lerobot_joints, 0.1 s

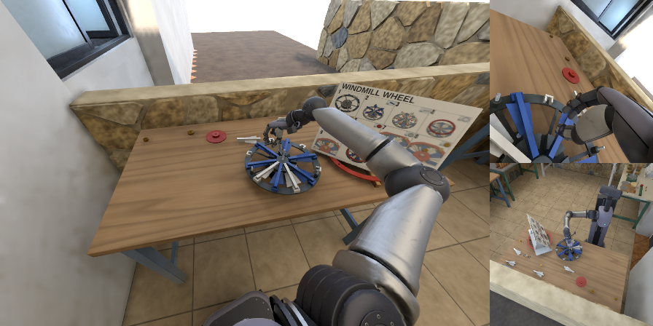R joints 120 77 66 86 -66 -58 -10, 530 -343 137, 0 21 -98, 96 28 6, 18, tips 13 24 104, 20 54 106, 5 55 105, -8 33 55. Torso joints 683. Base. Head -26 46. Camera 122 -37 537, 63 -30 -72, -43 -90 0
{"j1.pos": 120.3, "j2.pos": 77.3, "j3.pos": 65.8, "j4.pos": 85.7, "j5.pos": -66.0, "j6.pos": -57.9, "j7.pos": -10.1, "grip.pos": 22, "thumb_x.pos": 12.7, "thumb_y.pos": 24.3, "thumb_z.pos": 104.5, "index_x.pos": 19.9, "index_y.pos": 54.3, "index_z.pos": 105.6, "middle_x.pos": 5.0, "middle_y.pos": 54.6, "middle_z.pos": 105.1, "ring_x.pos": -8.4, "ring_y.pos": 33.4, "ring_z.pos": 55.1, "t1.pos": 682.7, "forward.pos": 0.0, "left.pos": 0.0, "turn_left.pos": 0.0, "pan.pos": -25.7, "tilt.pos": 45.7}

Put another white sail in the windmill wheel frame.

{"j1.pos": 120.6, "j2.pos": 77.7, "j3.pos": 65.8, "j4.pos": 86.4, "j5.pos": -66.4, "j6.pos": -58.1, "j7.pos": -9.6, "grip.pos": 22, "thumb_x.pos": 12.7, "thumb_y.pos": 24.5, "thumb_z.pos": 104.0, "index_x.pos": 19.9, "index_y.pos": 54.6, "index_z.pos": 105.6, "middle_x.pos": 5.0, "middle_y.pos": 55.1, "middle_z.pos": 105.7, "ring_x.pos": -8.4, "ring_y.pos": 33.4, "ring_z.pos": 55.2, "t1.pos": 682.7, "forward.pos": 43.0, "left.pos": -9.1, "turn_left.pos": 0.1, "pan.pos": -25.6, "tilt.pos": 45.7}
